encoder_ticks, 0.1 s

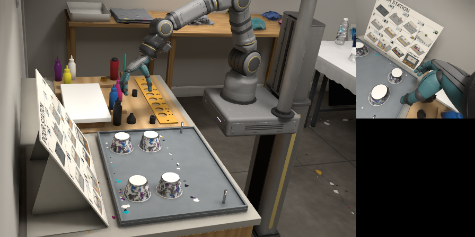R joints -19 14 -1 99 14 33 12, 517 206 185, -13 32 -94, 99 7 -12, 66, tips 12 0 105, 18 79 106, 3 79 106. Torso joints 555. Base. Camera 775 1458 741, -27 -85 -45, -96 26 10
1826,2213,2033,3173,2211,2424,2190,66,12,0,105,18,79,106,3,79,106,555,0,0,2048

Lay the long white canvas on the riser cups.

1870,2216,2013,3175,2275,2443,2240,66,12,1,105,18,79,106,3,79,106,555,0,0,2048
